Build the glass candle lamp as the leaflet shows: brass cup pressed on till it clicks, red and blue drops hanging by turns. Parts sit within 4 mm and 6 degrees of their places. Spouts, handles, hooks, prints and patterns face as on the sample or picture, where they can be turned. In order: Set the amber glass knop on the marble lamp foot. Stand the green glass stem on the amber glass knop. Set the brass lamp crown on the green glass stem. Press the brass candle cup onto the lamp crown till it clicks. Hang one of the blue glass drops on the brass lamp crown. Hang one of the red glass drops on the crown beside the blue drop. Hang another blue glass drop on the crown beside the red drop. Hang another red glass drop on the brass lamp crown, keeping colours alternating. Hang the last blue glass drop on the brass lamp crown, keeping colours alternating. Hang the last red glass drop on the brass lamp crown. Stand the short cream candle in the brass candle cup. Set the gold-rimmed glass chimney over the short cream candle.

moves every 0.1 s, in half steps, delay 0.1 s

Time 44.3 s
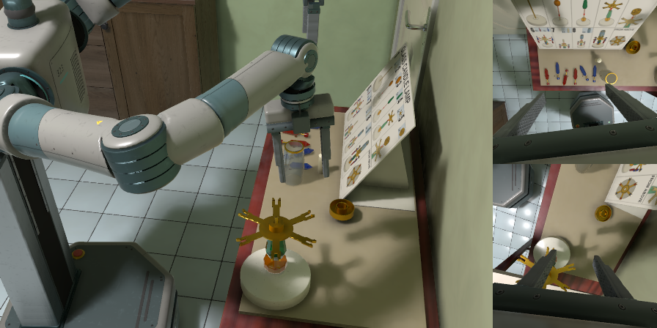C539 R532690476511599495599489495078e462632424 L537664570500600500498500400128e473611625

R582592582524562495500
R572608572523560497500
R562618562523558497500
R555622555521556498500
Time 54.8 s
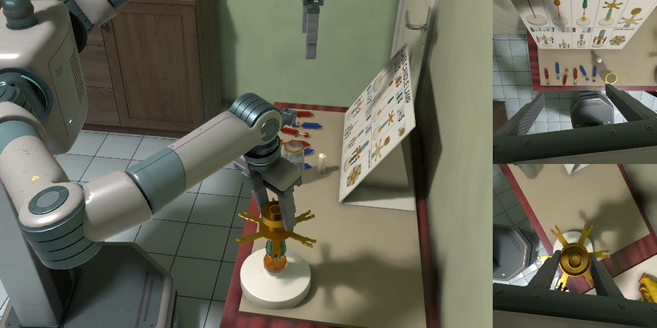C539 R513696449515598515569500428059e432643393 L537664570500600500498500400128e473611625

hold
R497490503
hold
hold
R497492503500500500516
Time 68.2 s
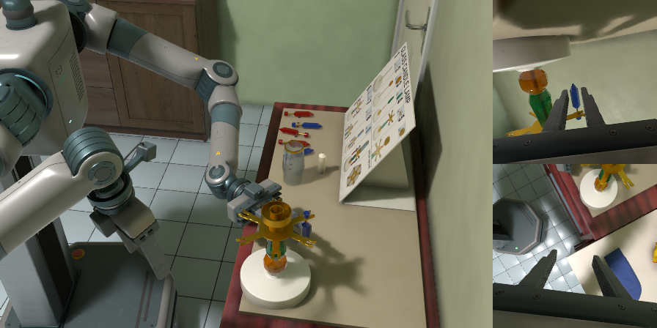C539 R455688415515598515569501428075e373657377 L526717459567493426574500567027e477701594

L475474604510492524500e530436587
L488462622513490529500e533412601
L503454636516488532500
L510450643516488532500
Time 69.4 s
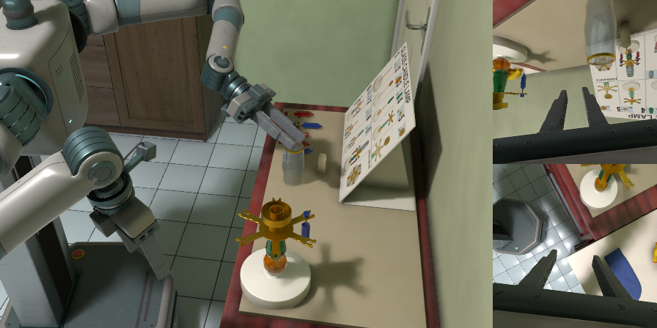C539 R455688416515598515569501428075e373658377 L529701524571544445555514582032e478653646

L522506657516482529500
L523514655516482529500
L522524654518480531500
L522534654518480531500
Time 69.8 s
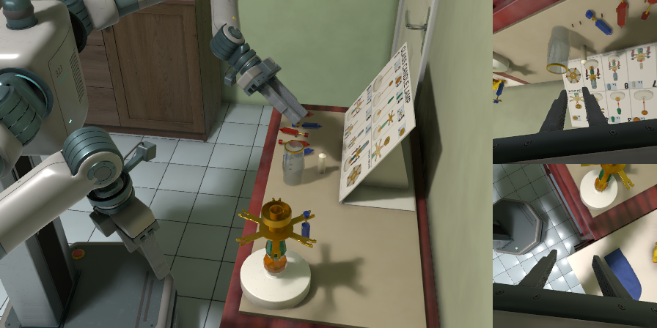C539 R455688416515598515569501428075e373658377 L533703549567560457544515589032e469641661

L520542652516480529500
L520550650518480528500
L519556648518480528500
L519562645519478526500
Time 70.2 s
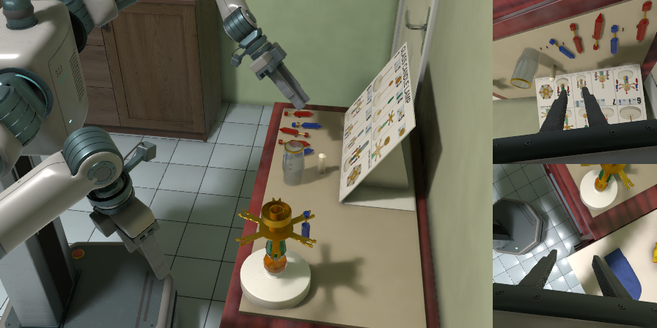C539 R455688416515598515569500428075e373658377 L537710574560574470531513594032e462637669

L517570641517478525500e483498520
L514574633517478525500
L512576617516480524500
L509572595516482521500
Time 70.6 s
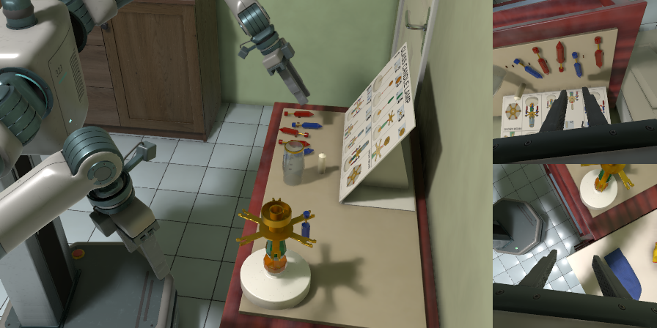C539 R455688416515598515569500428075e373657377 L540722596551585485518507598032e459638673

L506564566514484517500
L501552542510488513500
L499532521507492507500
L497516511
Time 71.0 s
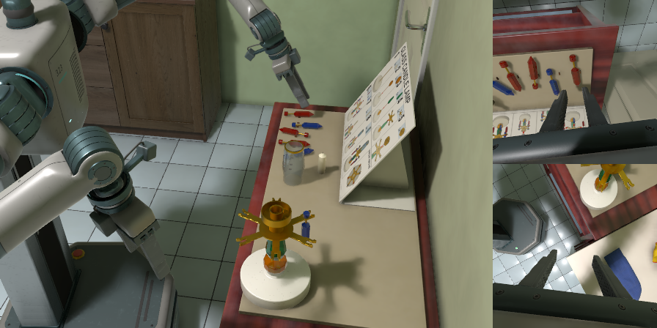C539 R455688416515598515569501428075e373657377 L542732607543590495509501600032e461640671

hold
hold
hold
L500518500
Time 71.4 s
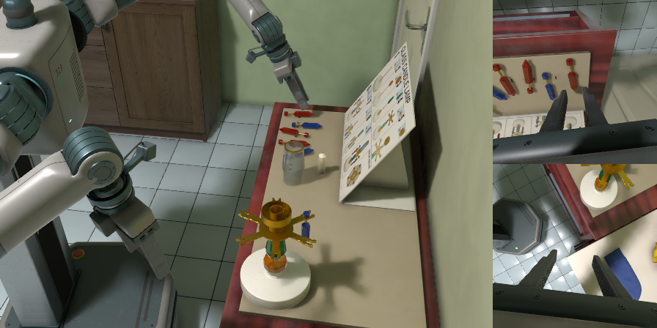C539 R455688416515598515569500428075e373657377 L541733608543590497508500600032e461641671

L499536499500502500500
L499544499
L499538501
L499524501500500500500
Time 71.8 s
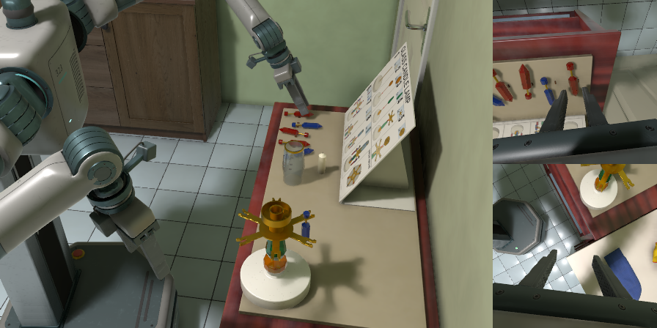C539 R455688416515598515569501428075e373657377 L541740608542591496509500600032e463644670

L499512501
hold
hold
hold
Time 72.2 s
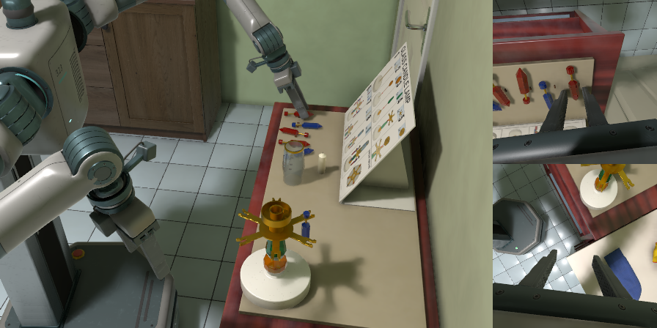C539 R455688416515598515569500428075e373657377 L542741608542591497509500600032e463645670

hold
L497498503500500500496
hold
L497498500500500500496
L497498500
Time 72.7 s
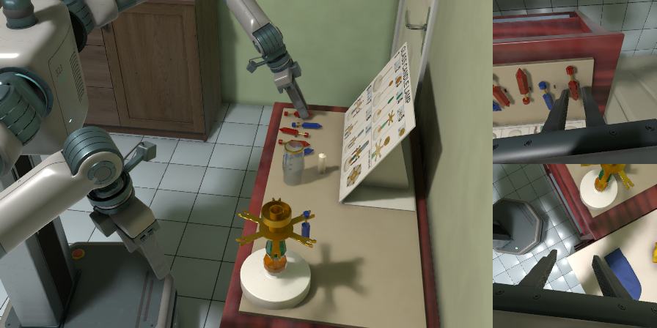C539 R455688416515598515569501428075e373657377 L541741608542591497509500600024e463645670

L497498500500500500496
L499498501
L499498501500500500496
hold
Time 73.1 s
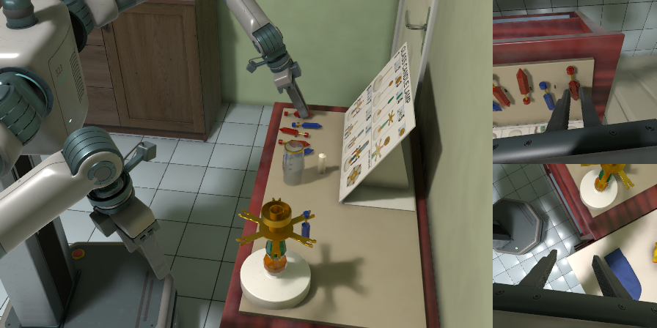C539 R455688416515598515569501428075e373657377 L541741608542591497509500600017e463645670

L499498501500500500496
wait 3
L499476501
L497452500497498500500e493470502
L496430490486490500500
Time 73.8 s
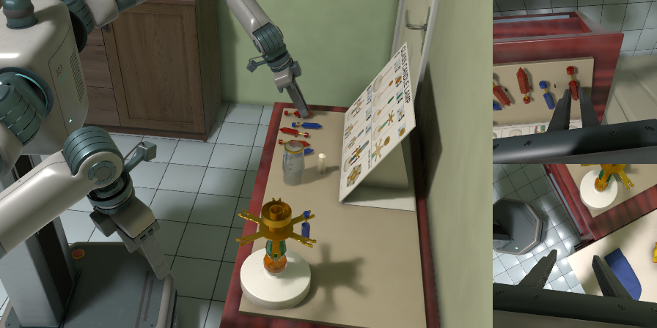C539 R455688416515598515569501428075e373657377 L541739607542591497508500600017e463643670

L492418473476482502500
L486404445463470504500
L481396418453464508500
L477392394448458511500
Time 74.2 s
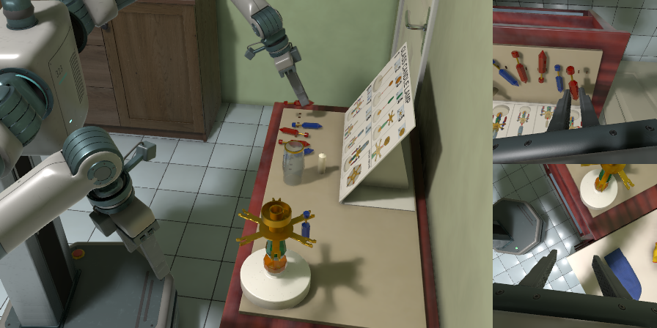C539 R455688416515598515569500428075e373658377 L540724600542590487494517598017e460638672

L475396382447458512500e505474486
L470402372447458515500e512476479
L469408368447460518500e518476470
L467416361447462521500e523484464
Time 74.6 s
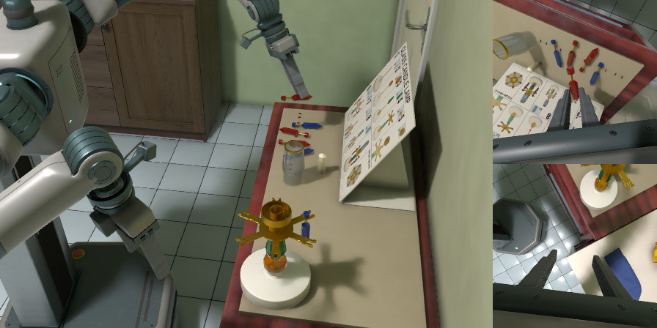C539 R455688416515598515569500428075e373657377 L536708580540587470469544584017e461634669

L467426358447462524500e529492458
L464440352447462527500e533500454
L464452349448462528500e537504447
L461468347448464531500e541510440
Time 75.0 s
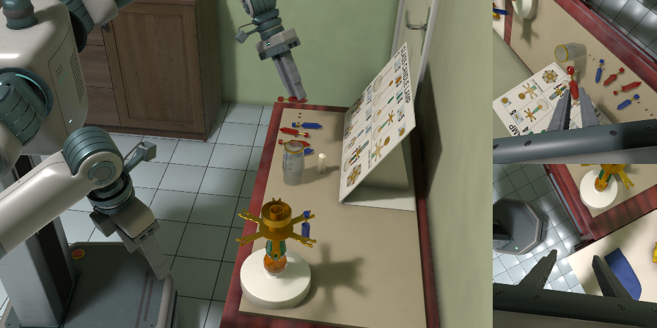C539 R455688415515598515569500428075e373658377 L531697555536581453445559559017e466633661

L463480345448464534500e544522437
L463498345448466536500e547536431
L463510345448466539500e549552425
L463524348450468541500e548566424
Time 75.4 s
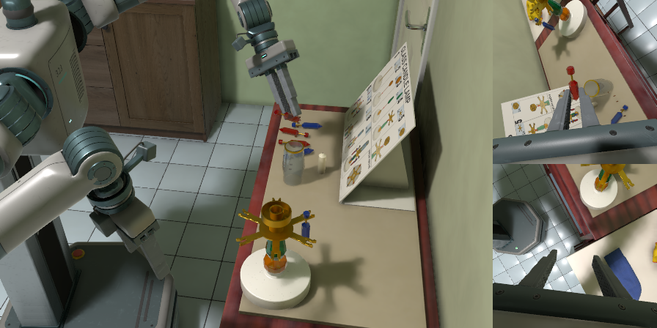C539 R455688415515598515569500428075e373658377 L525696529532572439424559529017e474637650

L463532351450470541500e547586423
L463542354450474543500e542604421
L463548356451474545500e538618417
L465552358454476548500
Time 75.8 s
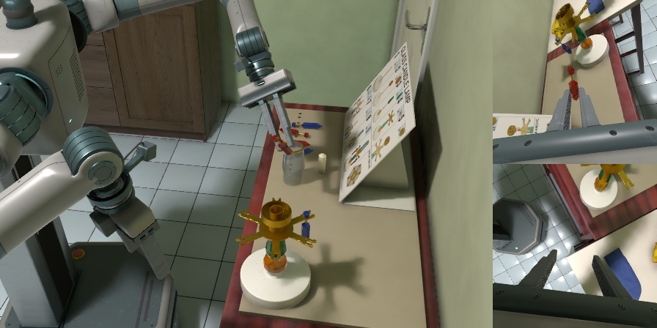C539 R455688415515598515569500428075e373657377 L520703505527560425409542501017e481652637

L466552362456478549500
L472546373460482548500
L477538392464484543500
L483526414471488536500
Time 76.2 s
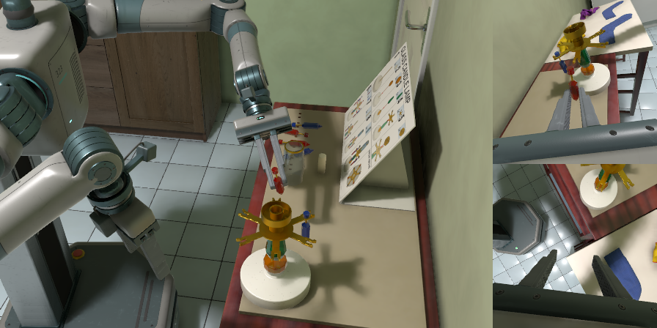C539 R455688415515598515569501428075e373658377 L515711483521549415402514484017e484672623

L487516435477490527500
L494506461
hold
hold
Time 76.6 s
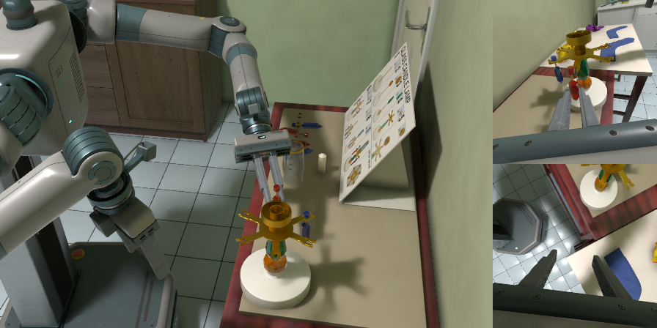C539 R455688415515598515569501428075e373658377 L514713474519542411402500479017e483682617

hold
hold
L496498493
L495498482
L495498473499500501500
